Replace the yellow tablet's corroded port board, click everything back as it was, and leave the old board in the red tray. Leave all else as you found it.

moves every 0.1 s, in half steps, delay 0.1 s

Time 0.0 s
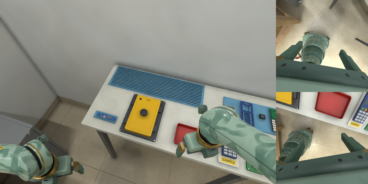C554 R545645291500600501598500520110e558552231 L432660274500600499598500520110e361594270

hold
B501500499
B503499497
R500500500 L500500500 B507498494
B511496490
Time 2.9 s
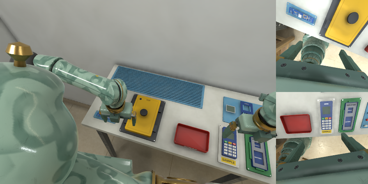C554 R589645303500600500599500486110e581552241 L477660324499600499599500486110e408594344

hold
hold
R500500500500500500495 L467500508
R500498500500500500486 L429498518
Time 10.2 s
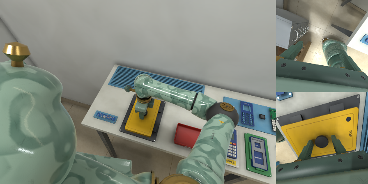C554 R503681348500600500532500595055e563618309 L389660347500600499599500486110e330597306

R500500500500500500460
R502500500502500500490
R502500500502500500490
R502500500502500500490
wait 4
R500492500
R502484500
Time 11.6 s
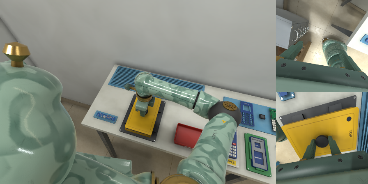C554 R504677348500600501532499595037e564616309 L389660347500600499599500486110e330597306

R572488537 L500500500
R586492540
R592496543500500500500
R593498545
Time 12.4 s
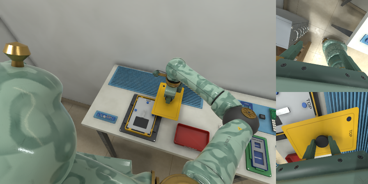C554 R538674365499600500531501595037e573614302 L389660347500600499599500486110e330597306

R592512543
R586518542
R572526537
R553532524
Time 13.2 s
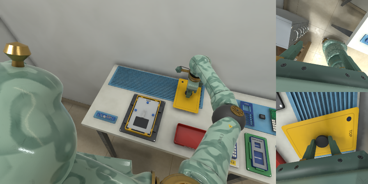C554 R564683378500600500532500595037e566618307 L389660347500600499599500486110e330597306

R498504500
hold
hold
R498502500
R498500500500500500510
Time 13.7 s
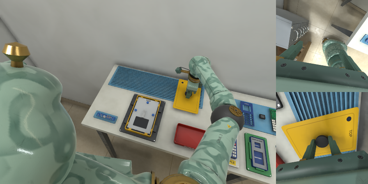C554 R565684378500600500532500595037e566618307 L389660347500600499599500486110e330597306

hold
hold
hold
R498496498
R500482498
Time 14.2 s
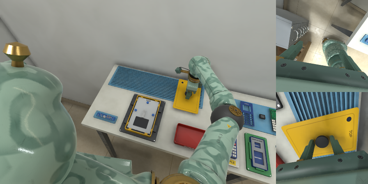C554 R564684378500600500532500595047e566618307 L389660347500600499599500486110e330597306

R496466498500500500476
R475468493
R447480488
R421488483
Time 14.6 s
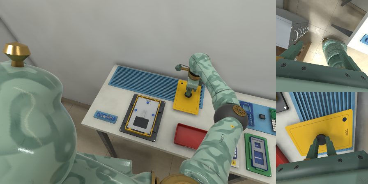C554 R562679378500600500532500595023e568616306 L389660347500600499599500486110e330597306

R408492479
R402496476
R402498476
R400500476
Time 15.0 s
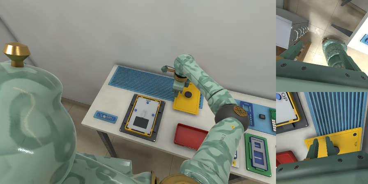C554 R544677373500600500532500595023e568616306 L389660347500600499599500486110e330597306

R400504476
R402508476
R404512477
R420518480e469506521
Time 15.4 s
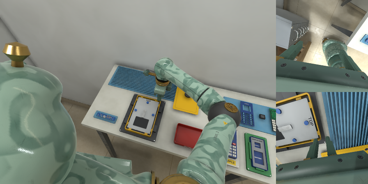C554 R522678368500600500532500595023e563617309 L389660347500600499599500486110e330597306

R439522485
R469516492
R490506497
hold
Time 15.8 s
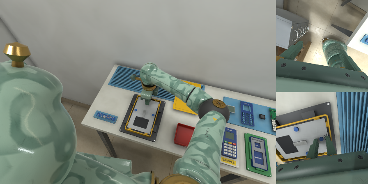C554 R509682365500600500532500595023e558619313 L389660347500600499599500486110e330598306

hold
hold
R500500498
R500504498
R500508498
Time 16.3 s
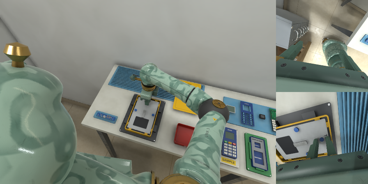C554 R509682365500600500532500595023e558619313 L389660347500600499599500486110e330598306

R500508498
R500506500
hold
hold
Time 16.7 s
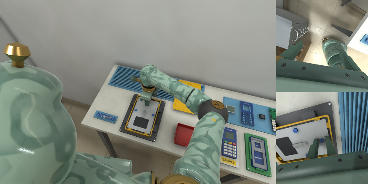C554 R509684365500600499532501595023e557620312 L389660347500600499599500486110e330598306

R500498498502500500478
hold
hold
hold
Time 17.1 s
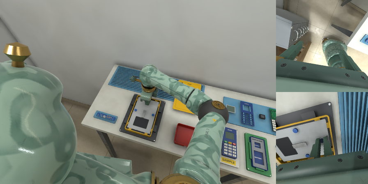C554 R509684365500600500532500595010e558620312 L389660347500600499599500486110e330598306

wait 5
R500496498
hold
hold
hold
R500490498
R500482498
R500470498
R504460500
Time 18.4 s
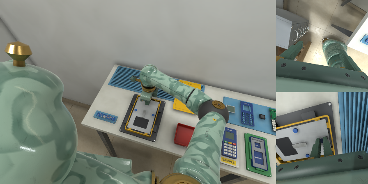C554 R509684365499600500532500595010e558620312 L389661348500600499599500486110e330598306

R521474511
R539482525
R560488535
R570496540
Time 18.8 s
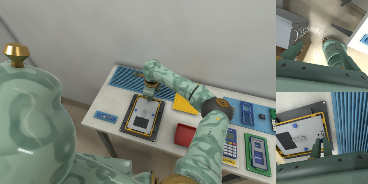C554 R513677368500600500532500595010e560617312 L389660347500600499599500486110e330597306

R573508543
R571520543
R557530533
R538534523
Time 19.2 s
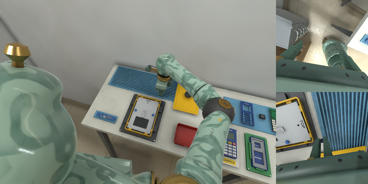C554 R529679377499600500532501595010e560617312 L389660347500600499599500486110e330598306

R517524510
R506510503
hold
hold
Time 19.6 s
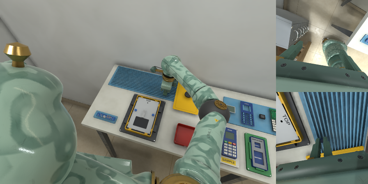C554 R534684380500600500532500595010e558619312 L389660347500600499599500486110e330598306

hold
hold
R498498500
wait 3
R500504500
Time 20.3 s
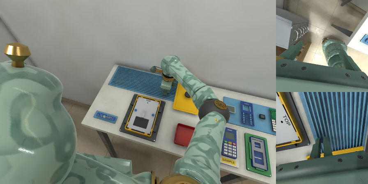C554 R533684380500600500532500595010e558619312 L389660347500600499599500486110e330598306

R502508500
R502512500
R500510500
R500506500
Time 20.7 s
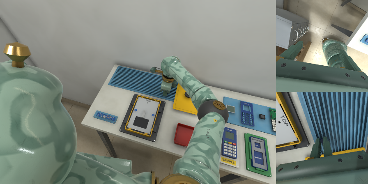C554 R534686380500600500532500595010e557620313 L389660347500600499599500486110e330598306

hold
R500500498
hold
R500500498500500500513
hold
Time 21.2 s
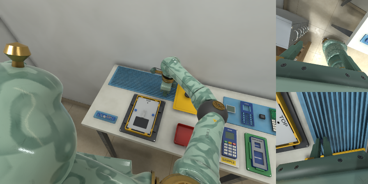C554 R534686380500600500532500595011e557621313 L389660347500600499599500486110e330597306

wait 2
R500496500
R500488500
R496478498
R478474485
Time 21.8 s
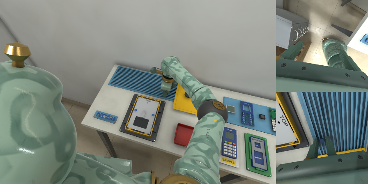C554 R534685380500600500532500595023e557620313 L389660347500600499599500486110e330598306

R455474471
R433480456
R418486446498500500500
R412492441
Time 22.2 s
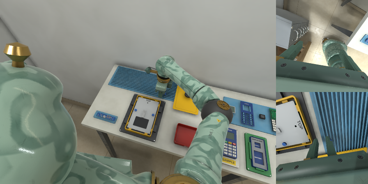C554 R525680375500600501532499595023e560618311 L389660347500600499599500486110e330597306

R410496441
R410500441
R412504441
R425508451
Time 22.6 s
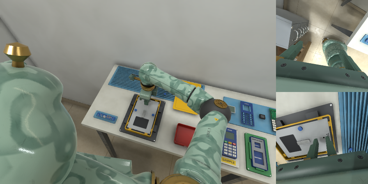C554 R506680362500600500532500595023e558619313 L389660347500600499599500486110e330598306

R440512461
R466510478
R491504493
hold
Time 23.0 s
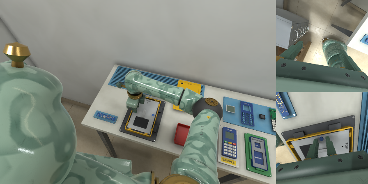C554 R493682354500600500532500595023e553620315 L389660347500600499599500486110e330598306

hold
hold
R500502500
R500506498
R498508498
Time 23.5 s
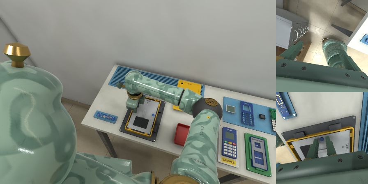C554 R493682354500600500532500595023e553620315 L389660347500600499599500486110e330597306

R500510500
R500506500
hold
R500498498500500500478
